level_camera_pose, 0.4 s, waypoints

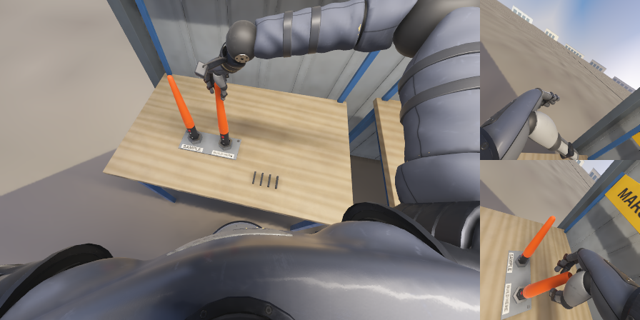R -73 408 452, 1 100 0, -66 0 75, 33, tips 15 23 125, 24 71 126, 6 71 125, -10 40 66, -21 39 59. L -503 137 243, 2 34 94, 100 3 -3, 96, tips 15 12 123, 21 -106 124, 4 -106 125, -13 -107 122, -28 -104 102. Base. Head -8 64. Camera 747, 0 90 44, 100 0 0
R482602363501600500434500575033t500500500i500500500m500500500r500500500l500500500 L374534311502534594600503497096t500500500i500500500m500500500r500500500l500500500 B500500500 E500500

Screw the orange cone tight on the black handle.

R481602363500600499404500527033i500499500l501500500
